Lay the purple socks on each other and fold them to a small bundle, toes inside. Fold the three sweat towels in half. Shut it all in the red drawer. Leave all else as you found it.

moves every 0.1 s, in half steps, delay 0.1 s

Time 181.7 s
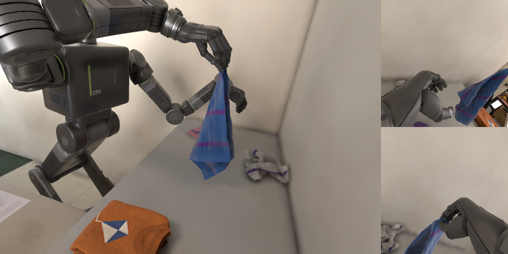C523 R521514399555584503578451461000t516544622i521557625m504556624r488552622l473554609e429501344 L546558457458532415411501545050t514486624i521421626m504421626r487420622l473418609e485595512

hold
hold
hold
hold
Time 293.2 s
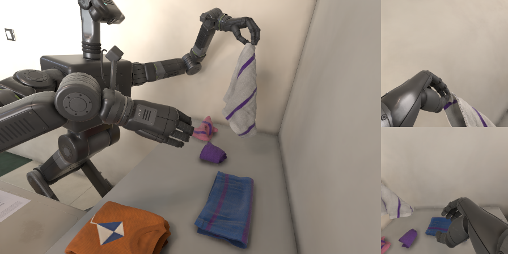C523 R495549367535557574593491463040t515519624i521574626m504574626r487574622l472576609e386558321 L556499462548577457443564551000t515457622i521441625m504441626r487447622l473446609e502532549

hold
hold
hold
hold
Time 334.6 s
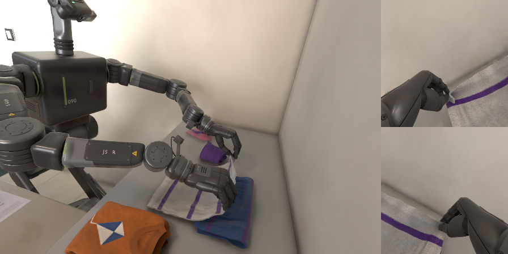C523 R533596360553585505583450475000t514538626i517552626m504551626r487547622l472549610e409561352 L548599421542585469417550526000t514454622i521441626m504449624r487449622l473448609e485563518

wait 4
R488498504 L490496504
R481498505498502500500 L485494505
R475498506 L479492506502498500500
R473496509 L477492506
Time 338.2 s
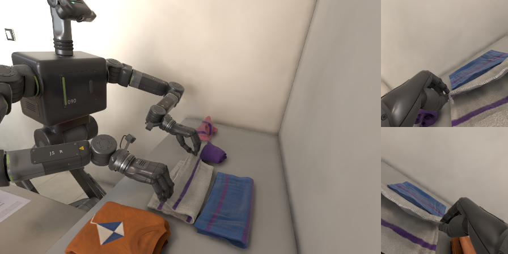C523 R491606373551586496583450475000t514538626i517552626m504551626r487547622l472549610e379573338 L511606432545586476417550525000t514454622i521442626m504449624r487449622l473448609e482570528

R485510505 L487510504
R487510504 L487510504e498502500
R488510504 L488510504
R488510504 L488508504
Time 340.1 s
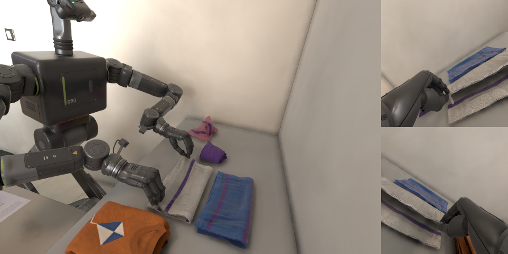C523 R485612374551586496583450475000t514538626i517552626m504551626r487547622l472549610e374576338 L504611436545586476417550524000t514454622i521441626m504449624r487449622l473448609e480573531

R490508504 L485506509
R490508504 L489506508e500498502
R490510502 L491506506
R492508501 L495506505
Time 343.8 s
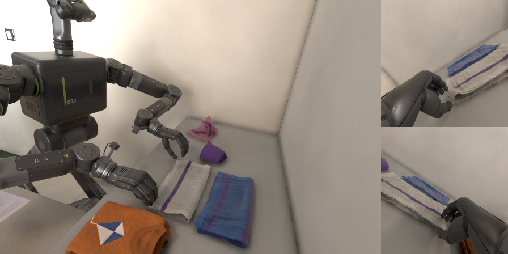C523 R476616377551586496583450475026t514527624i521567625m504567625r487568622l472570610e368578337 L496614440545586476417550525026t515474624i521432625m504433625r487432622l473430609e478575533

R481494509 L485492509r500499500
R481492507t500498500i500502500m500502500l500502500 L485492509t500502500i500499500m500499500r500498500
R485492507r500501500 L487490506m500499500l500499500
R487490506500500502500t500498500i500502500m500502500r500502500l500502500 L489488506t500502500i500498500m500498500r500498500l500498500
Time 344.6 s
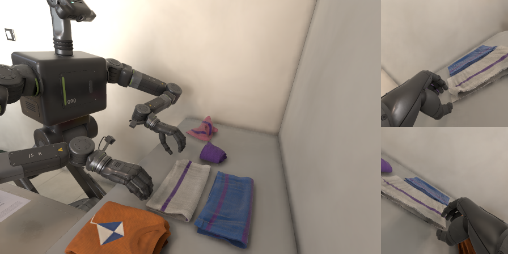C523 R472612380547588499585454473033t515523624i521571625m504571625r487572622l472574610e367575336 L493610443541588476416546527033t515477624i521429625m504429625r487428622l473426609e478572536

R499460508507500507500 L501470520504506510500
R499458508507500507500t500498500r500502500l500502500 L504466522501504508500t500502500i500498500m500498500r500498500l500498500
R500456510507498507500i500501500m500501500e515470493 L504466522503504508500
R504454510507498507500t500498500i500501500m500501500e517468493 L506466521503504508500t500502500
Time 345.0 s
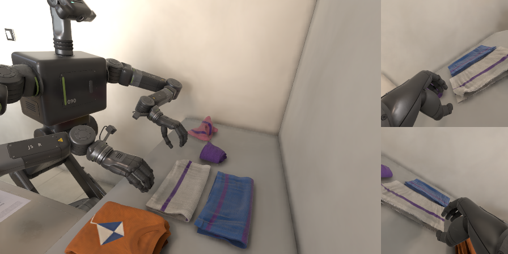C523 R472604381543590504587460471036t515521624i521572625m504573625r487574622l472575610e369571335 L493604447534591477414541531037t515479624i521427625m504427625r487426622l473425609e478566542

R503456508507500507500i500501500m500501500e515472495 L506466521503504508500l500499500
R503458508505500505500t500498500i500501500m500501500r500501500l500501500e516478497 L505468519501504508500i500499500m500499500r500499500l500499500
R501460508505500505500i500501500m500501500e514480498 L505470519501504506500
R501464508505500505500e514482498 L505474515501504504500
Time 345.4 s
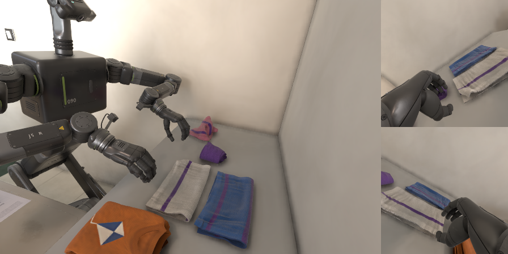C523 R472596383539592507589465470039t515520624i521574625m504574625r487574622l472576610e372566334 L494598451529593477413536534039t515480624i521426625m504426625r487425622l473424609e477561548

R501476506e508488497 L502482512
hold
hold
hold
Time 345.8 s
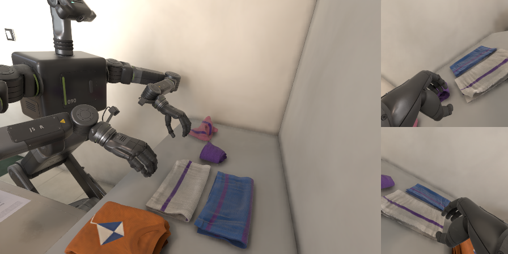C523 R473594384538592509589467470040t515519624i521574625m504574625r487575622l472576610e373564334 L495596452528593477413535535039t515480624i521426625m504426625r487425622l473424609e476559550

hold
B499500500
B491498500
L498498500 B476495500
L492494501500500500500 B462492500
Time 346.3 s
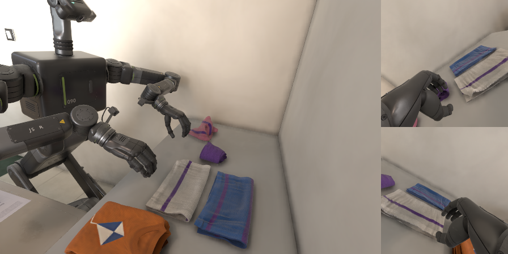C523 R470595384537592509589467469040t515519624i521574625m504574625r487575622l472576610e369564335 L492597453527593477413534535039t515480624i521426625m504426625r487425622l473424609e471559551

B453491500
B451491499
B458492499
B472494500
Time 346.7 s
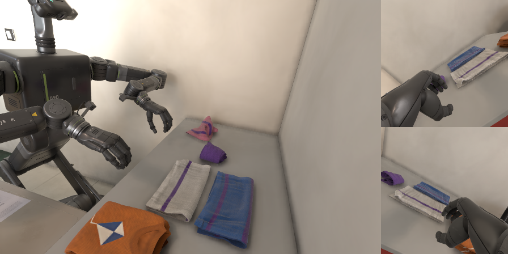C523 R447593391538592509589466469040t515519624i521574625m504574625r487575622l472576610e349564340 L469595459528593477413535535039t515480624i521426625m504426625r487425622l473424609e452559557

R511506496 B488497500
hold
hold
hold
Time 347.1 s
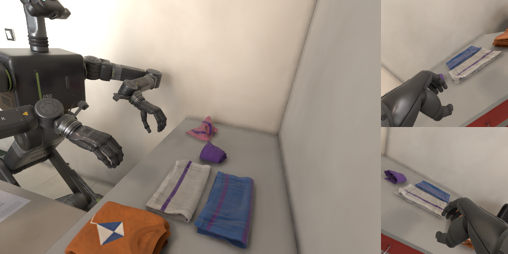C523 R446594390537592509589467469040t515519624i521574625m504574625r487575622l472576610e346564341 L468597459527593477413534535039t515480624i521426625m504426625r487425622l473424609e449559557

hold
hold
hold
hold
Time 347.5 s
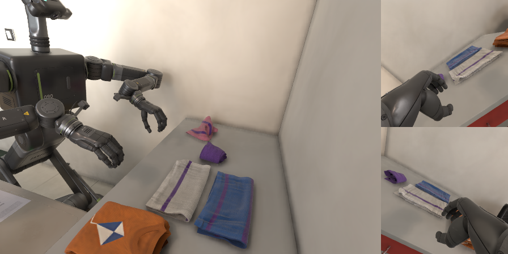C523 R445594391538592509589466469040t515519624i521574625m504574625r487575622l472576610e346564341 L467596460528593477413535535039t515480624i521426625m504426625r487425622l473424609e449559557

hold
hold
hold
hold
Le496520501
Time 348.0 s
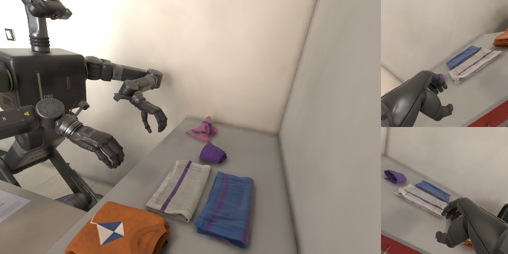C523 R445594391538592509589467469040t515519624i521574625m504574625r487575622l472576610e346564341 L468596459528593477413534535039t515480624i521426625m504426625r487425622l473424609e449559557

Le490542502
Le486554500
Le484558499
Le481560495
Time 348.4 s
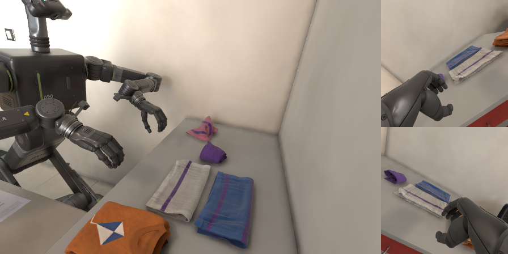C523 R445594391538592509589466469040t515519624i521574625m504574625r487575622l472576610e346564341 L467596459527593477413534535039t515480624i521426625m504426625r487425622l473424609e446568557

Le479562494
Le476562490
Le473564486
Le473566482
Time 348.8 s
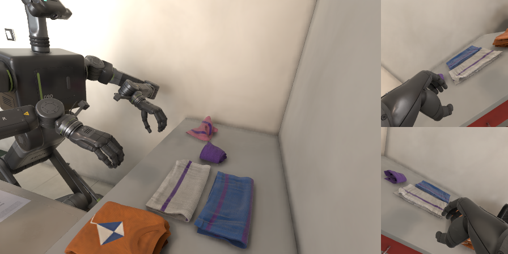C523 R445594391538592509589466469040t515519624i521574625m504574625r487575622l472576610e346564341 L468596459527593477413534535039t515480624i521426625m504426625r487425622l473424609e442581556

Le468570479
Le465570473
Le467560473
hold
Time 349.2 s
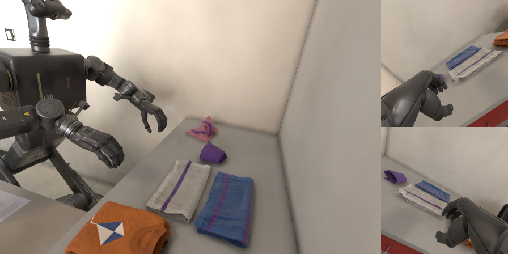C523 R445594391538592509589466469040t515519624i521574625m504574625r487575622l472576610e346564341 L468596459527593477413534535039t515480624i521426625m504426625r487425622l473424609e435594551

hold
hold
hold
L500498502
L510500509502498500500e496504501
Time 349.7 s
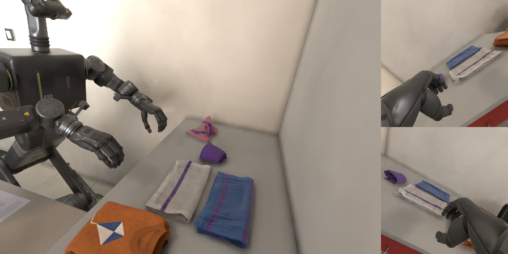C523 R445594391538592509589466469040t515519624i521574625m504574625r487575622l472576610e346564341 L468596459528593477413534535039t515480624i521426625m504426625r487425622l473424609e435595550

L528504524507494503500e493506505
L552508542511492504500e490506512
L571512561514490508500e485502519
L585516581516488509500e482502523
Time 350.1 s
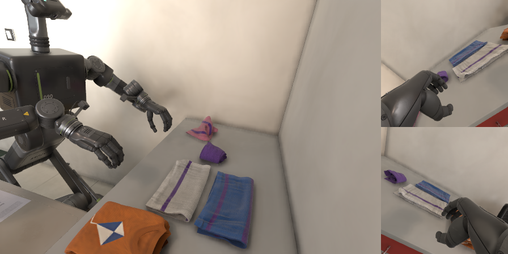C523 R445594391538592509589467469040t515519624i521574625m504574625r487575622l472576610e346564341 L477598467526595484410529533039t515480624i521426625m504426625r487425622l473424609e433596552

L592516602514486512500e478502528
L589516617513486514500e479502530
L585514628511486516500e476502528
L570510626509488515500e478500526
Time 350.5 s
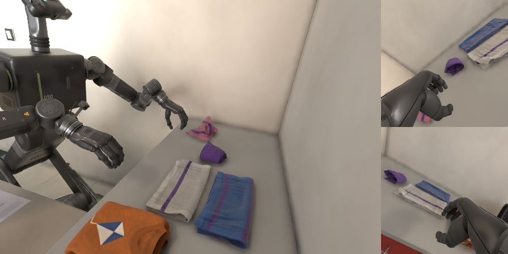C523 R445594391538592509589466469040t515519624i521574625m504574625r487575622l472576610e346564341 L495602490516599495405517526039t515480624i521426625m504426625r487425622l473424609e428596558

L557508618506490511500e480498526
L542506604504492510500e482498523
L530502582501494506500e487498516
L518500556501496504500e490498512
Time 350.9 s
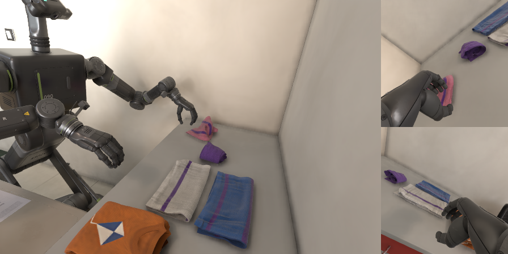C523 R445594391538592509589466469040t515519624i521574625m504574625r487575622l472576610e346564341 L504603511509600498403510521039t515480624i521426625m504426625r487425622l473424609e425596563

L507498527e495500505
Le498500502
hold
L498498498
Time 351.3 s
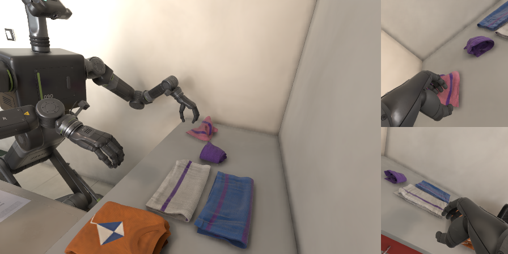C523 R445594391538592509589467469040t515519624i521574625m504574625r487575622l472576610e346564341 L505604514508600498403509521039t515480624i521426625m504426625r487425622l473424609e424596563

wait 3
L498498498
hold
hold
L498496498
L498500498
L500504500500498500500
L500508502
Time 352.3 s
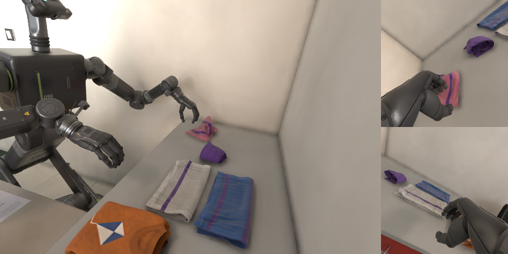C523 R445594391538592509589466469040t515519624i521574625m504574625r487575622l472576610e346564341 L505604514509600498403509521039t515480624i521426625m504426625r487425622l473424609e424596563

L500510502500498500500
L500510502500498500500
L500510502
L500510502500496500500
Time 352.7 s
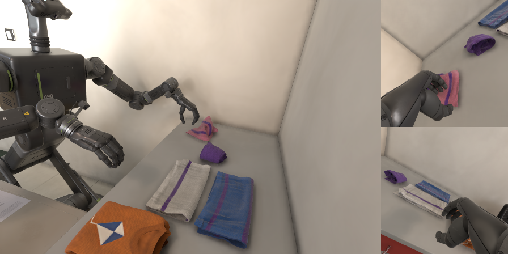C523 R445594391538592509589466469040t515519624i521574625m504574625r487575622l472576610e346564341 L506606515508600499402509519039t515480624i521426625m504426625r487425622l473424609e423597563

L500510502
L500510500
L500510500500498502500
L500510502
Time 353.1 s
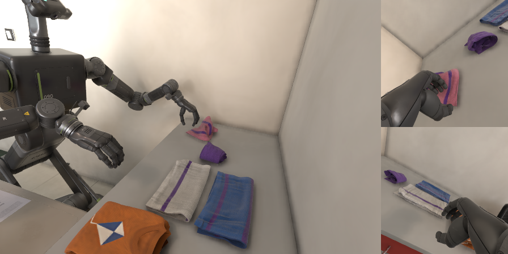C523 R445594391538592509589466469040t515519624i521574625m504574625r487575622l472576610e346564341 L506609515508600499402508517039t515480624i521426625m504426625r487425622l473424609e423598563

L502508502500496500500
L500508502
L500510500500498500500
L500510502500498500500
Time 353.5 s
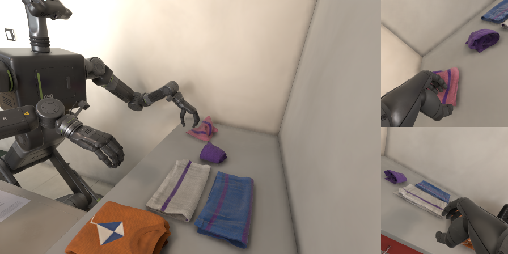C523 R445594391538592509589466469040t515519624i521574625m504574625r487575622l472576610e346564341 L507611515508600499401508515039t515480624i521426625m504426625r487425622l473424609e422599562

L500510502500496500500
L500510500
L500510500500498500500
L500510500500498500500
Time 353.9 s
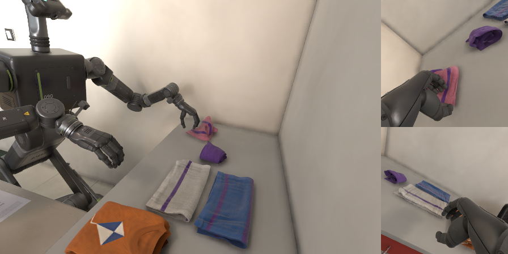C523 R445594391538592509589466469040t515519624i521574625m504574625r487575622l472576610e346564341 L507614516507600499401507513039t515480624i521426625m504426625r487425622l473424609e421600562

L498508500
L498510500500498500500
L500510500
L500510500
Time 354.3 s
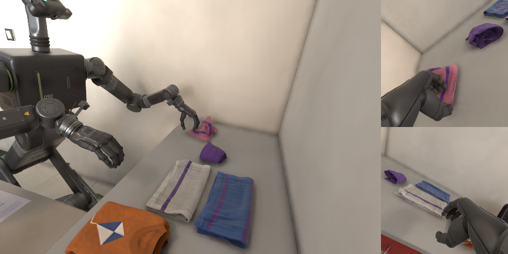C523 R445594391538592509589466469040t515519624i521574625m504574625r487575622l472576610e346564341 L507616516507600499401507512039t515480624i521426625m504426625r487425622l473424609e421600561

L500510500
L498510500
L498510500
L498510500
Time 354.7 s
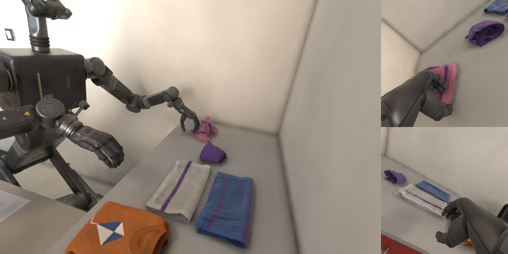C523 R445594391538592509589466469040t515519624i521574625m504574625r487575622l472576610e346564341 L507619516507600499401507512039t515480624i521426625m504426625r487425622l473424609e420601561

L500510500
L500508500
L498506500
L498498500
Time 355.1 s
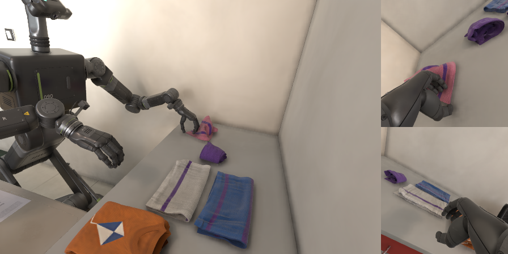C523 R445594391538592509589466469040t515519624i521574625m504574625r487575622l472576610e346564341 L507620516507600499401507512039t515480624i521426625m504426625r487425622l473424609e419602561

hold
Lt501501501
Lm501500500
hold
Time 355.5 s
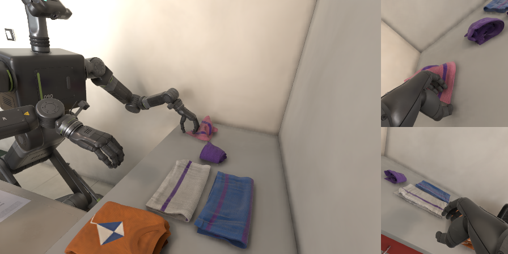C523 R445594391538592509589466469040t515519624i521574625m504574625r487575622l472576610e346564341 L507620516507600499401507512039t515480625i521426625m504426625r487425622l473424609e419602561

Lt500501500
hold
L498500498
L498502498
Lt500502500
hold
L500504500t501502500
Lt501499500r500504500l500503500
Lt501492499i500503500m500502500r500505500l500505500
L498504498t501483497i500507499m500504499
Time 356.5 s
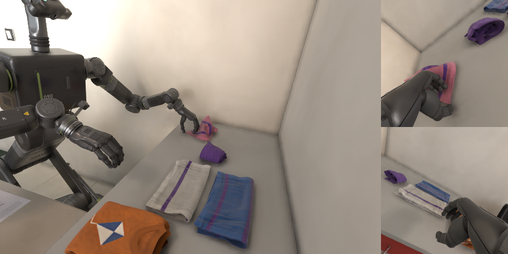C523 R445594391538592509589466469040t515519624i521574625m504574625r487575622l472576610e346564341 L507620516507600499401507512039t515480624i521426625m505426625r487428622l473426609e419602561

Lt502476494i499511498m500506498
Lt502480495i499510498m500507499r500503500l500503500
Lt501489497i500508499m500506499r500504500l500504500
L496500501t500500501i500503500m500504500r500505500l500505500
